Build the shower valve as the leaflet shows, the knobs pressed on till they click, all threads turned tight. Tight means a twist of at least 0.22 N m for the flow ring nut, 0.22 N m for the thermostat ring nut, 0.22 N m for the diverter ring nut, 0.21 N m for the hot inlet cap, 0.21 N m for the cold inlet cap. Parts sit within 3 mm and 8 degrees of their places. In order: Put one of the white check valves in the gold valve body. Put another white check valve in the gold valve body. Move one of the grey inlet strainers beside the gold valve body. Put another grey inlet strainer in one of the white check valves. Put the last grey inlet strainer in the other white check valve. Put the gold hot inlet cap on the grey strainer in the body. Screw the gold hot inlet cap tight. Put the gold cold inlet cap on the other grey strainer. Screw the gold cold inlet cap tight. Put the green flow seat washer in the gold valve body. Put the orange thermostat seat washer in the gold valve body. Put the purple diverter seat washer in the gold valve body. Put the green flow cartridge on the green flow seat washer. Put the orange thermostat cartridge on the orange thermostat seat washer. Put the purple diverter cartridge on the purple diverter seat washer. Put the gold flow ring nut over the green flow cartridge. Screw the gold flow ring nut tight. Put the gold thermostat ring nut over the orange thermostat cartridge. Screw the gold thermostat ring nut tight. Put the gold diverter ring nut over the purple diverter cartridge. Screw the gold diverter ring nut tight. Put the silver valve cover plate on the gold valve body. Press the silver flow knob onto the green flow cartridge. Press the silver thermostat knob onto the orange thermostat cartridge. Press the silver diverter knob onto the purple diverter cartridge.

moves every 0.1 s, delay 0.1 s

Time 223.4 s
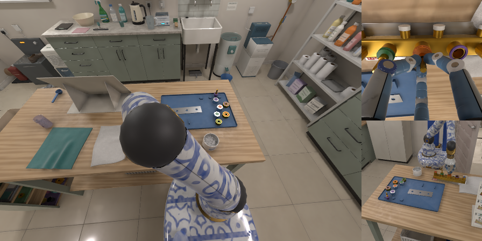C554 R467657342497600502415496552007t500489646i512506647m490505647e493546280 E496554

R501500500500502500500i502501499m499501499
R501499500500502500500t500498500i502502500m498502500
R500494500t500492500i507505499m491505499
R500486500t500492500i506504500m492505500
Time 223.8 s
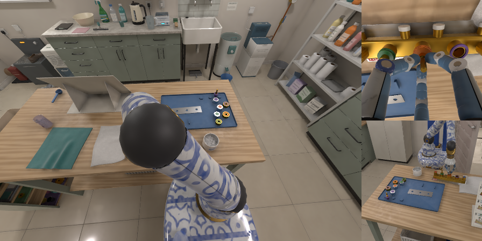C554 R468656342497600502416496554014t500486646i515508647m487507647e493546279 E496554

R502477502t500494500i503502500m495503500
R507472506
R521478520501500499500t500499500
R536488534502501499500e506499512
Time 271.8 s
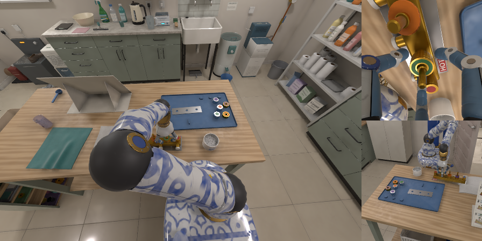C554 R484664342500600499572501569049t500468646i528516647m472516646e479556274 E496554

hold
Rt500502500i497499500m502499500
R500499500500501500500t500504500i495498500m504498500
R500499500500502500500i495497500
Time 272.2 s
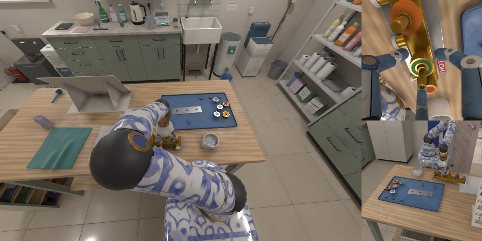C554 R484664342500600499572501569047t500468646i527516647m473516646e479556274 E496554

Rt500504500i496497500m503498500
R500500500500502500500t500504500m499500500
Rt500502499i495497498m505497498
R500500500500502500500t500512495i483490491m518489492
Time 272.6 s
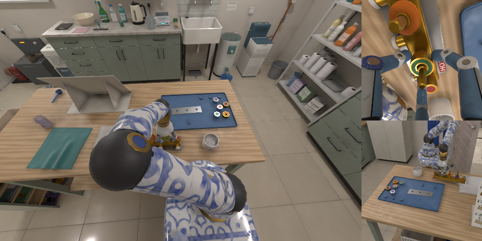C554 R484664342500600499574501567038t500474646i522513647m475515646e479557274 E496554

R500500500500502500500t500521490i471484482m530482483
R500500499500503500500t500526486i465481475m536479475
R500499499500512500500i467482476m534480476
R500499499500523500500t500523488i468483478m532480478
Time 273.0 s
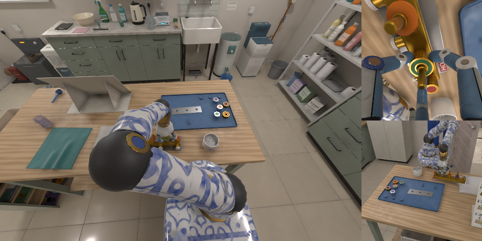C554 R484664342500600499580500560032t500477644i521510645m478514645e478558273 E496554

R500499499500533500500t500522489i469485480m530480480e489512492
R500499500500539500500t500521489m529480480
R499499499500535500500
R499499499500525500500
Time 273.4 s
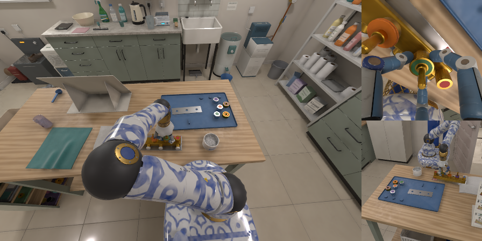C554 R484664342500600499599500512032t500477644i521511645m478514645e473563271 E496554

R499499499500513500500
hold
hold
R499499499500510501500
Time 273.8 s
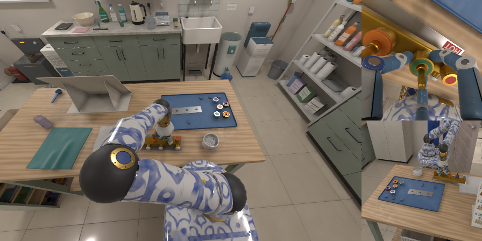C554 R484664342500600500600500500032t500477644i521511645m478514645e472564270 E496554

R499499499500522501500e493509495
R499499499500532500500t500520490i469486480
R499499499500538500500
R499499499500533500500m528479481
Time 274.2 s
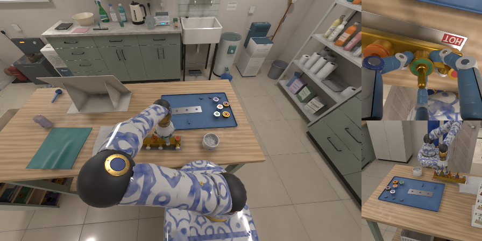C554 R484664342500600500590500456032t500477644i521511645m478514645e469568268 E496554

R498499499500523500500
R498499499500512500500
hold
hold
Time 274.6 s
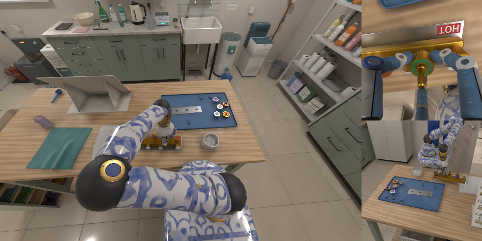C554 R484664342500600500578500438032t500477644i521511645m478514645e467570268 E496554

R498499499500510500500e496506497
R498499499500522500500
R498499499500532500500
R498499499500538501500e492514495
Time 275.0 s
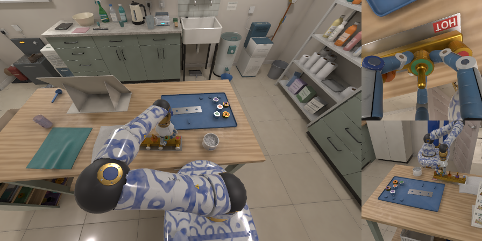C554 R484664342500600500556500417032t500476644i521510645m478514645e465574267 E496554

R498499499500533501500i468487480m528479480
R498499499500524500500
R498499500500513500500i466490480m526478481
hold
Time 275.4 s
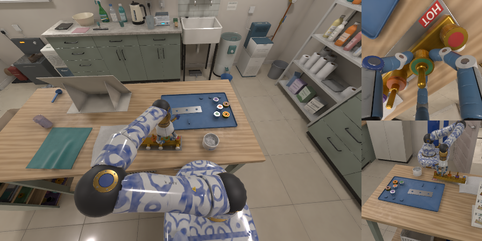C554 R484664342501600500523500403032t500476644i522509645m479514645e463578266 E496554

Ri466491480m525479482
hold
Rt500515493i475490487m520485488
R498499500500500501500t500505498i490498497m507495497
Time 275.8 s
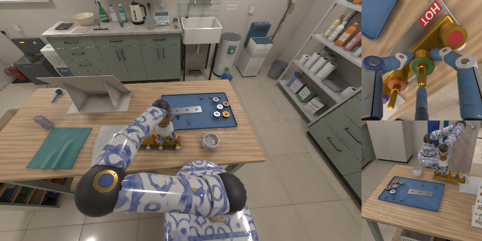C554 R484664342500600500522500403032t500476644i522509646m478512645e463578266 E496554

R498499500500499501500t500499500i501500500m500501500
R499499500500498500500t500499500m499501500
R499499500500494500500t500498500i501500500m499501500
R499497500501477500500t500498500i500501500m498501500
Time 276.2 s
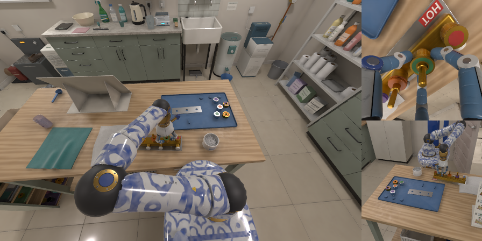C554 R484664342500600500525500403037t500474645i526510646m477513645e463577266 E496554

R500494500500459500500t500497500i501501499m497501500e509484501
R500493500500450500500t500499500e511481503
R500493500500449500500e513479503
R500496500500449500500e514479504
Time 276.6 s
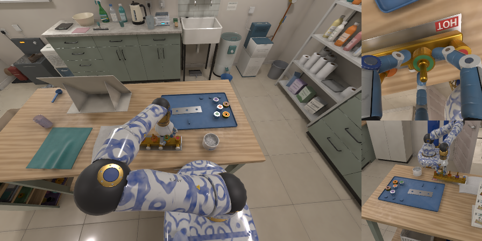C554 R484661342500600500583500444042t500472645i527511646m474514645e469569267 E496554

R501499500500449500500t500498501i502503501m499501501e514481506
R501502500500449500500t500497501m498501501
R500505500500449500500t500497501i501503501m498502501
R500506500500449500500t500497501i501502500e513485510
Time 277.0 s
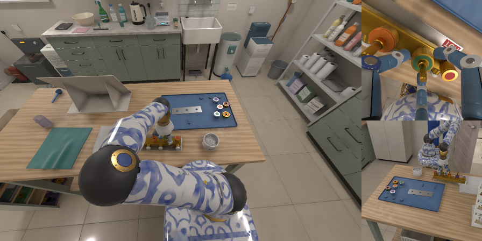C554 R484662342500600500598500520046t500470646i528514646m473515646e475560271 E496554

R500506500500453500500i500502500e512488509
R500503500500471500500e508492506
Rm499500500
hold
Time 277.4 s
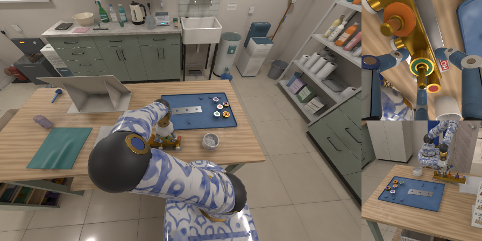C554 R484664342500600499579500561048t500468646i528516646m472516647e478557273 E496554

R500500500500500500500
hold
Rt500503500i498499500m502499500
R500500500500501500500t500505500i496498500m504498500
R500500500500502500500m504498500
R500500500500502500500t500504500i496498500m504498500
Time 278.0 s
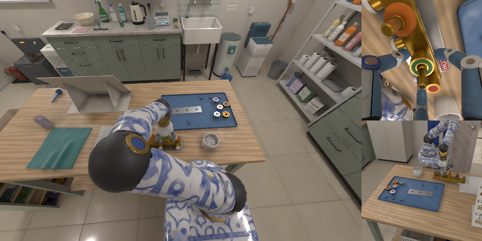C554 R484664342500600500580500561043t500471647i526515646m474515647e478557273 E496554

R500500500500502500500t500503499i496498499m505497499
R500500500500502500500t500513495i483490492m518490492
R500499500500502501500t500519491i477487487m525486486
Rt500513494i483491491m519489490
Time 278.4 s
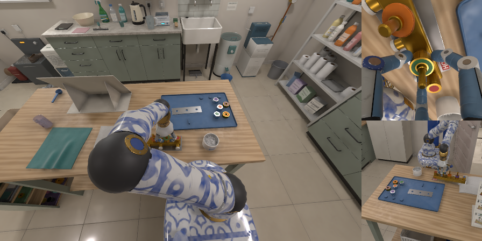C554 R484664342500600499581500558034t500476645i521512645m477513646e478557273 E496554

R500499500500503500500t500512495i484492492m518489491
R500499500500512500500
R500499500500523500500t500514494i481491491m520488490
R500499500500533500500t500516493i478490489m522485488e488513492
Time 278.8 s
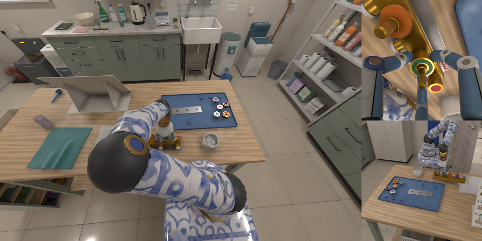C554 R484664342499600499586501551033t500477645i522511645m478514646e478558273 E496554

R500499500500540500500t500518492i474490487m523483486
R500499500500535500500t500518491i473491485m523481485
R500499500500525500500t500517492i473495487m520477486
R500499499500513500500t500515493i474499489m516476488
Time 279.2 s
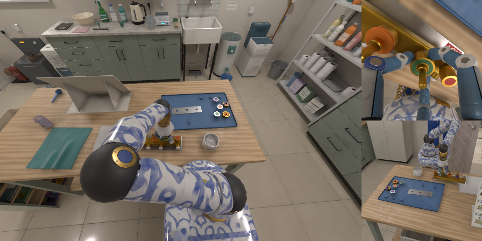C554 R484664342499600500600501497033t500478645i523506645m482519645e472564270 E496554

Rt500513494i475501490m513474489
R500499499500501500500i475503490m512474489
Rt500512495i475504491m511474490
R499499499500502500500t500514494i476500490m513474489
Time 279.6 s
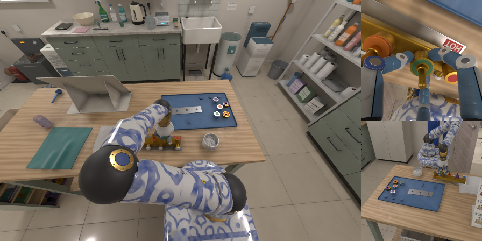C554 R484664342499600500599501490033t500477645i521510645m480518646e472564270 E496554

R499499499500509500500t500516493i476496489m515474487
R499499499500517500500
R499500499500520500500m515475488e492510496
R499500499500518500500t500515493i477496490m514475488
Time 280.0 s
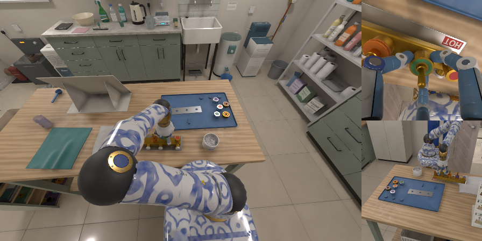C554 R484664342499600500596501473033t500476645i521511645m479516646e470567269 E496554

R499499499500511500500
Rt500512494i475497489m520493491
Rt500509496i478497490m518506495
Rt500507497i480497492m518509497
